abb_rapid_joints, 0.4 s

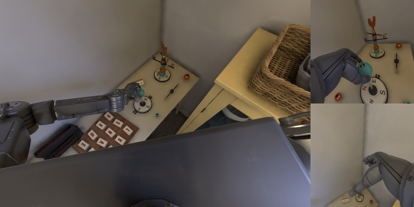R joints 12 131 39 106 -52 59 -108, 395 -190 834, 31 59 -74, 94 -30 16, 81, tips 13 -10 103, 18 89 104, 3 90 105, -11 90 102, -24 88 86. L joints 56 36 -101 107 -2 -46 112, 461 7 176, 8 -44 -89, -99 10 -14, 24, tips 12 -15 105, 13 -65 105, 5 -38 52, -9 -36 47, -18 -35 43. Torso joints 882. Base. Camera 112 -12 769, 41 -8 -91, -19 -98 0
T_ROB_R: MoveAbsJ [12.3,130.7,38.6,106.2,-51.7,59.1,-108.2], vmax, fine, tool0;
T_ROB_R: g_MoveTo 80.6;
T_ROB_R: Set_thumb [12.6,-10.4,103.3];
T_ROB_R: Set_index [17.8,89.0,104.3];
T_ROB_R: Set_middle [3.3,89.6,105.3];
T_ROB_R: Set_ring [-10.5,89.9,102.2];
T_ROB_R: Set_little [-23.7,87.9,85.8];
T_ROB_L: MoveAbsJ [55.8,36.2,-101.4,107.4,-1.6,-46.1,112.1], vmax, fine, tool0;
T_ROB_L: g_MoveTo 24.2;
T_ROB_L: Set_thumb [12.4,-14.6,104.5];
T_ROB_L: Set_index [12.7,-64.9,105.2];
T_ROB_L: Set_middle [5.2,-37.8,52.2];
T_ROB_L: Set_ring [-8.6,-35.8,47.1];
T_ROB_L: Set_little [-18.0,-34.8,42.6];
Set_torso [882.1];
Set_base [0.0,0.0,0.0];

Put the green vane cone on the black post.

T_ROB_R: MoveAbsJ [12.4,130.6,38.6,106.4,-51.8,59.0,-108.1], vmax, fine, tool0;
T_ROB_L: MoveAbsJ [49.5,33.2,-100.3,98.5,-8.5,-41.2,114.8], vmax, fine, tool0;
T_ROB_L: g_MoveTo 9.9;
T_ROB_L: Set_thumb [13.4,-25.7,102.5];
T_ROB_L: Set_index [13.6,-53.1,103.2];
T_ROB_L: Set_middle [5.2,-37.9,52.2];
T_ROB_L: Set_ring [-8.7,-36.0,46.8];
T_ROB_L: Set_little [-17.6,-34.8,42.6];
Set_torso [882.9];
